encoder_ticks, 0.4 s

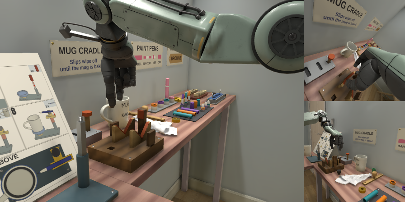R joints 32 26 82 -36 -95 65, 527 -419 156, -2 -1 -100, -26 -96 1, 34, tips 19 19 149, 19 92 150, 8 53 90, -14 48 80. Torso joints 749. Base. Camera 513 215 299, -13 -96 -23, -99 13 3
2414,2344,2980,1636,970,2793,34,19,19,149,19,92,150,8,53,90,-14,48,80,749,0,0,2048

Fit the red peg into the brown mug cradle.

2445,2392,2880,1708,1130,2651,26,19,24,149,20,84,149,8,53,90,-14,48,79,749,0,0,2048
